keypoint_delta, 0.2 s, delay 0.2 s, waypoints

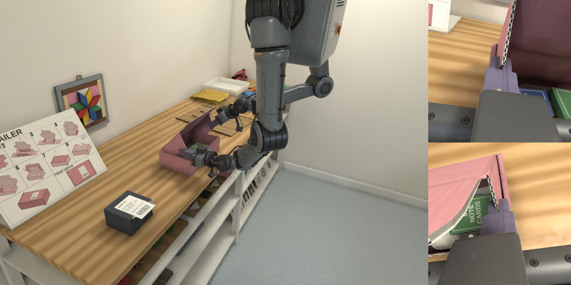R 10 608 1310, -64 68 36, 50 1 87, 2. L -113 641 1100, -87 6 48, 48 0 87, 2. Base. Camera 1586, 2 47 88, 100 -3 0

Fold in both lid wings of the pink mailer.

R529440516501515474506499518 L500499500498501496502501504 B500500500
